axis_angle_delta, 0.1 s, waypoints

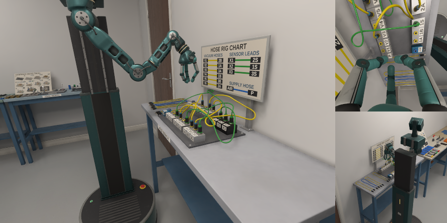R 183 497 1103, -5 9 -99, -66 -75 -4, 18, tips 0 -17 153, 15 9 152, -15 9 152. Base. Camera 1078 65 1230, -91 30 -30, 33 94 -6

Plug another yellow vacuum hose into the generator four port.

position: -5.6 -3.3 -0.3; rotation: -0.88 -0.32 -0.34 9.4; gripper: 1.8; thumb: 0.0 -0.1 0.0; index: 0.0 -0.1 0.0; middle: 0.0 0.0 0.0
base: 0.0 0.0 0.0
